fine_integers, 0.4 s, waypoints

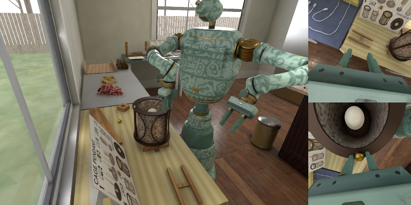R 511 39 268, 0 0 -100, -100 -6 0, 36. L 484 337 283, 59 -22 -78, -35 -94 0, 47. Base. Camera 1152 499 698, -68 -58 -45, -66 75 2
51096,3942,26761,22881,-21484,42,3574,48395,33703,28340,28152,-5050,9896,4659,0,0,0

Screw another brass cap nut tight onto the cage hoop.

51203,3803,28505,22939,-21406,22,3574,48416,33688,28341,28154,-5051,9894,4659,-42,-19,-5
